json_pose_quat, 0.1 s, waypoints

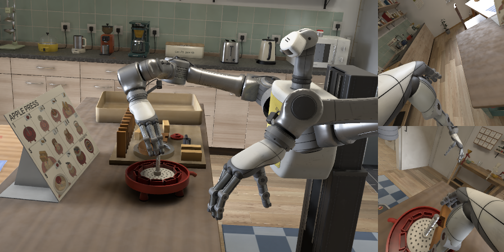R 534 106 161, -21 -4 -98, -24 97 2, 104, tips 9 -11 132, 25 110 134, 7 109 134, -11 120 128. L 342 576 211, 0 0 -100, -94 -34 0, 104, tips 9 10 133, 25 -112 135, 6 -113 135, -11 -113 131. Camera 508 1340 625, -6 -95 -31, -100 5 6
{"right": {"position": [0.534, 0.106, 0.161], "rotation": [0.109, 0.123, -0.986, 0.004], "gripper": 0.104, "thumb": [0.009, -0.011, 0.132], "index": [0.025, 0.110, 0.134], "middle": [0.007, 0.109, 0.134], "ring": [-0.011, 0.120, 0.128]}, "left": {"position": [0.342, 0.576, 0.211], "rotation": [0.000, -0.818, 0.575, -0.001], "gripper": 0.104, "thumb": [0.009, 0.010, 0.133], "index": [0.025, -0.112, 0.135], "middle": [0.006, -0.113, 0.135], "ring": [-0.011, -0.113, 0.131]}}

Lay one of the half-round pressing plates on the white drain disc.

{"right": {"position": [0.534, 0.106, 0.113], "rotation": [0.104, 0.110, -0.989, 0.001], "gripper": 0.089, "thumb": [0.009, -0.005, 0.133], "middle": [0.007, 0.096, 0.135]}, "left": {"position": [0.343, 0.576, 0.211], "rotation": [0.001, -0.818, 0.575, 0.000]}}
